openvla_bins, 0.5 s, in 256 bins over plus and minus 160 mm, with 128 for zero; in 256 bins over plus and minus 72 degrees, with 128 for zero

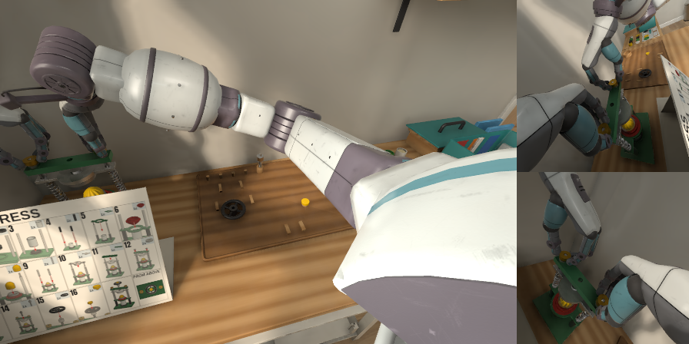R -407 -63 587, -1 75 66, -64 -51 58, 21, tips 19 38 153, 34 78 155, 9 80 154. L -551 -36 556, 0 75 66, -66 50 -56, 20, tips 23 -35 153, 34 -77 154, 9 -75 154. Base. Head -52 42. Camera 638, 0 -75 -66

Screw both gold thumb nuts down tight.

128 128 128 127 111 113 61 127 120 129 129 135 129 128 134 129 128 128 128 128 111 113 59 128 135 129 128 123 129 128 123 129 128 128 128 128 128
